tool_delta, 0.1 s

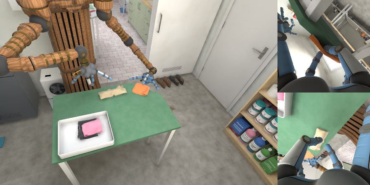R -281 833 915, 13 99 11, -9 -10 99, 19, tips 0 -19 179, 146 0 157, 0 19 178, -146 0 157. L 140 1011 1122, -41 -5 -91, -2 100 -4, 13, tips 0 14 180, 146 0 157, 0 -18 179, -146 0 157. Base. Camera 1860, 7 70 71, 100 -9 0

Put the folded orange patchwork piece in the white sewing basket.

R500500500t500500500i500500500m500500501r500500500 L500504500500500500490t500494499i500500500m500506499r499500500 B500500500
